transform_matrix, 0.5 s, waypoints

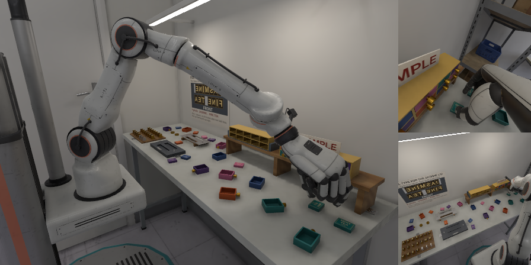R 546 -526 47, 25 -1 -97, 13 -99 5, 24, tips 22 35 176, 21 99 177, 9 62 105, -14 57 94, -31 55 84. Base. Camera -42 -792 405, 53 80 -28, 82 -57 -4
matrix: 0.961 0.127 0.245 0.546 0.134 -0.991 -0.013 -0.526 0.241 0.045 -0.969 0.047; gripper: 0.024; thumb: 0.022 0.035 0.176; index: 0.021 0.099 0.177; middle: 0.009 0.062 0.105; ring: -0.014 0.057 0.094; little: -0.031 0.055 0.084
base: 0.000 0.000 0.000

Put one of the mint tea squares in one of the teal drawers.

matrix: 0.989 0.130 0.072 0.547 0.131 -0.991 -0.006 -0.507 0.071 0.015 -0.997 0.059; thumb: 0.022 0.034 0.176; index: 0.021 0.098 0.177; middle: 0.008 0.062 0.105; ring: -0.014 0.057 0.093; little: -0.030 0.055 0.084
